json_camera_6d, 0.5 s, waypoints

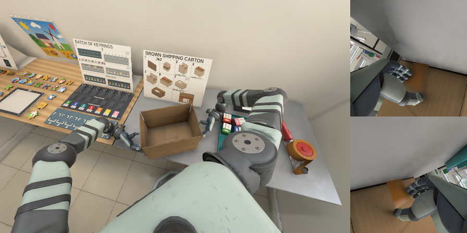R 119 73 672, -98 18 -11, 19 98 -7, 45, tips 13 12 105, 17 69 105, 3 69 105, -10 70 102. L -173 123 641, 98 -17 11, -18 -98 7, 46, tips 12 -10 105, 17 -68 105, 3 -69 105, -10 -71 102. Base. Head -32 58. Camera 663, 0 -52 -85
{"right": {"position": [0.119, 0.073, 0.672], "rotation": [-0.098, 0.087, 0.991, 0.193, 0.979, -0.066], "gripper": 0.045, "thumb": [0.013, 0.012, 0.105], "index": [0.017, 0.069, 0.105], "middle": [0.003, 0.069, 0.105], "ring": [-0.010, 0.070, 0.102]}, "left": {"position": [-0.173, 0.123, 0.641], "rotation": [-0.096, 0.085, 0.992, -0.176, -0.982, 0.067], "gripper": 0.046, "thumb": [0.012, -0.010, 0.105], "index": [0.017, -0.068, 0.105], "middle": [0.003, -0.069, 0.105], "ring": [-0.010, -0.071, 0.102]}, "base": [0.000, 0.000, 0.000], "head": [-0.566, 1.020]}

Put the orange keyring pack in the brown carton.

{"right": {"position": [0.155, 0.038, 0.628], "rotation": [-0.188, -0.431, 0.883, 0.119, 0.882, 0.456], "gripper": 0.048, "thumb": [0.012, 0.009, 0.105], "index": [0.017, 0.069, 0.105], "middle": [0.003, 0.070, 0.105], "ring": [-0.010, 0.071, 0.102]}, "left": {"position": [-0.212, 0.101, 0.591], "rotation": [-0.182, -0.434, 0.882, -0.102, -0.884, -0.456], "gripper": 0.049, "thumb": [0.012, -0.008, 0.105], "index": [0.018, -0.069, 0.105], "middle": [0.004, -0.069, 0.105], "ring": [-0.010, -0.071, 0.102]}, "base": [0.000, 0.000, 0.000], "head": [-0.565, 1.020]}
